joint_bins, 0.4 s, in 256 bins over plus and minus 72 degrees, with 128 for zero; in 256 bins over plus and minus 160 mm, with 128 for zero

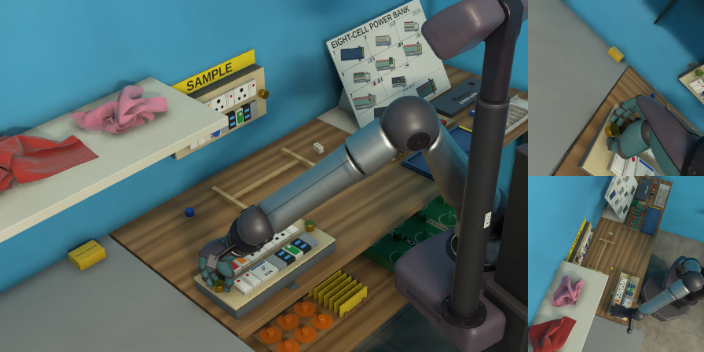R joints -88 37 -20 92 -32 35 79, 304 511 55, 0 0 -100, 95 32 0, 26, tips 13 26 124, 24 67 126, 6 67 125, -10 40 64, -22 40 56. Torso joints 573. Base. Camera -785 955 1148, 73 -38 -57, -50 -87 -5

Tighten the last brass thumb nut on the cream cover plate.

148 119 146 137 126 105 89 70 129 128 128 128 128 128 128 128 128 128 127 129 129 128 130 128 128 128 128
